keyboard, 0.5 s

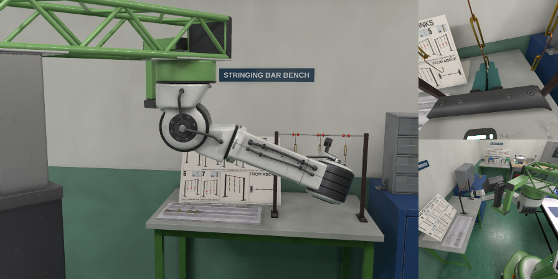R 410 335 1539, 15 26 95, 99 0 -15, 7. Base. Camera 1337, 0 14 99, 100 0 0

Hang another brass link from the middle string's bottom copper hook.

> a1 f3 s8 x7
